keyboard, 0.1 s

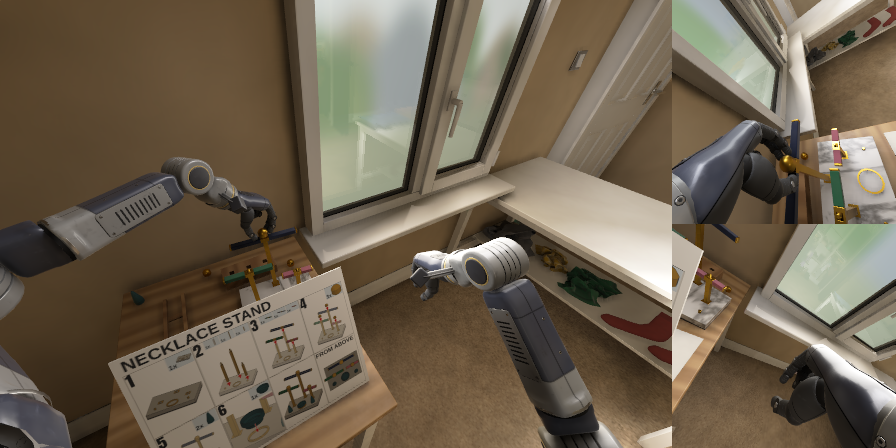R 200 503 372, 0 100 0, -23 0 97, 11, tips 15 29 124, 15 65 125, 6 43 74, -10 40 66, -22 39 60. L -196 444 509, 0 100 0, -62 0 -79, 29, tips 15 -25 124, 24 -68 125, 6 -68 126, -10 -39 62, -21 -39 56. Base. Head 4 39. Camera 1433, 0 63 77, 100 0 0

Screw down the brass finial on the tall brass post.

L> q8 x1 ring 0 0 2
